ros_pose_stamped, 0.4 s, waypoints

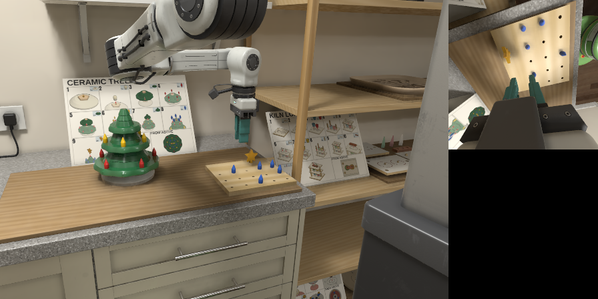R 682 -297 128, 0 0 -100, -97 25 0, 25. Base. Camera -157 291 450, 80 -50 -34, -52 -85 2
pose: {position: {x: 0.6822, y: -0.2965, z: 0.1278}, orientation: {x: -0.611, y: 0.792, z: 0.001, w: 0.000}}
gripper: {position: 0.0253}
base: {forward: 0.0000, left: 0.0000, turn_left: 0.000}

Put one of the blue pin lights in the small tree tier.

pose: {position: {x: 0.6377, y: -0.3928, z: 0.0763}, orientation: {x: -0.629, y: 0.778, z: -0.001, w: -0.003}}
base: {forward: 0.0002, left: 0.0001, turn_left: 0.000}
